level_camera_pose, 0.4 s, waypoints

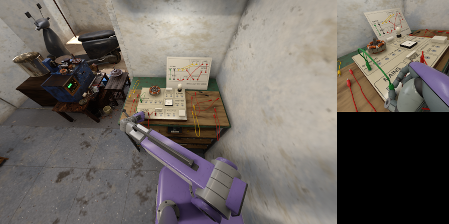R -246 749 516, -39 70 60, 88 10 47, 0, tips 19 37 104, 20 57 102, 7 33 70, -8 29 64, -17 31 56. Base. Head 2 55. Camera 1666, 0 81 58, 100 0 0
R439687379461570560588510547000t500500500i500500500m500500500r500500500l500500500 B500500500 E500500

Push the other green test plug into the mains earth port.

R438687379460570560588510547000t501515491i502489493m500500501r500500499l500500502
